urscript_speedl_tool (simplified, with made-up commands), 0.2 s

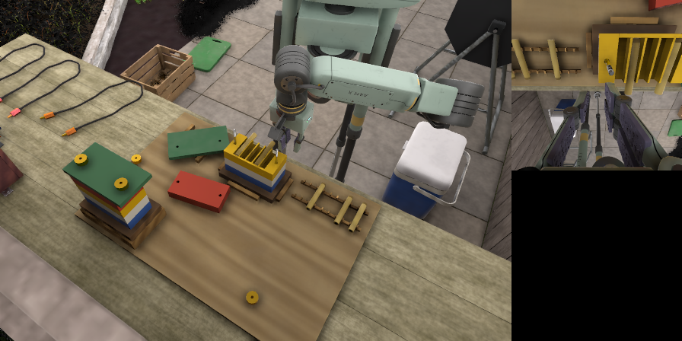R 88 665 594, 7 99 13, -85 -1 53, 24. Base. Camera 824, 0 80 61, 100 0 0

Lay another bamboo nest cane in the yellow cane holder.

speedl(in_tool([0.066, -0.177, 0.077, 0.01, -0.34, 0.04]), a=5)
rq_move(205)
set_base([0.000, 0.000, 0.00])
